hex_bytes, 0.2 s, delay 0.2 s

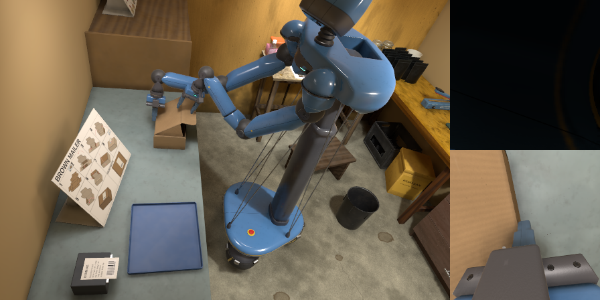R -208 1097 1325, -5 95 -31, -99 -7 -7, 0. L -47 994 1312, -37 93 -2, 93 37 7, 66. Base. Camera 1983, 11 69 72, 99 -16 0

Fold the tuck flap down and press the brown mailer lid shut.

800800800800800800FFF7FD7EA83E8008008004CC800800800
